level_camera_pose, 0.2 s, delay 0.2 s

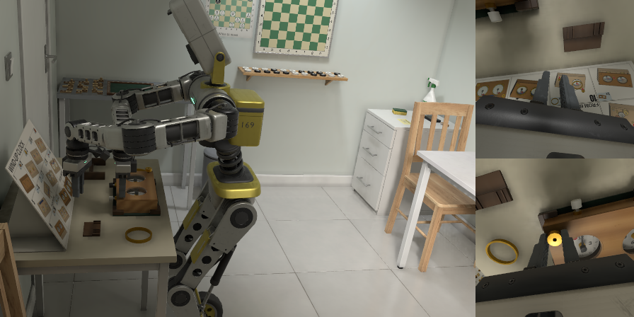R -308 775 1551, 0 100 0, -21 0 98, 23. L -434 752 1475, 0 100 0, -13 0 -99, 19. Base. Camera 854, 4 37 93, 99 -11 0
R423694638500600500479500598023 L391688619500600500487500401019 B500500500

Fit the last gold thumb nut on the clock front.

R423694638500600500479500598038
